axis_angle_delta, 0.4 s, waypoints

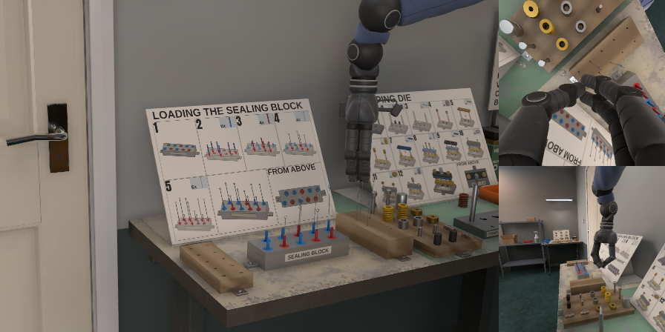R 701 -273 137, -6 9 -99, -23 97 10, 0, tips 0 -6 176, 15 8 177, -15 7 177. Base. Camera 167 1181 559, 47 -84 -26, -87 -50 3

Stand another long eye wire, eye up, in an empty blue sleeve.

position: -0.1 -0.1 4.7; thumb: 0.0 0.6 -0.2; index: 0.0 -0.5 -0.2; middle: 0.0 -0.5 -0.2
base: 0.0 0.0 0.0
